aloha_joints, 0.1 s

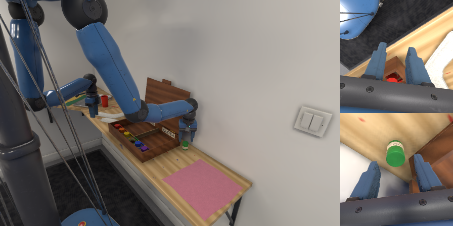R joints 12 18 70 7 -83 -53, 558 -291 72, 11 10 -99, -65 76 0, 58. L joints 11 -15 118 0 -103 -68, 333 265 126, 0 0 -100, 84 55 0, 34. Torso joints 827. Base. Camera -229 -745 627, 74 54 -40, 61 -79 5
[0.192, -0.268, 2.065, -0.001, -1.797, -1.184, 0.36, 0.211, 0.312, 1.227, 0.121, -1.449, -0.932, 0.61, 0.827, 0.000, 0.000, 0.000]

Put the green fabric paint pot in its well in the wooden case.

[0.193, -0.269, 2.066, 0.000, -1.797, -1.185, 0.36, 0.209, 0.328, 1.136, 0.118, -1.380, -0.939, 0.61, 0.827, 0.000, 0.000, 0.000]
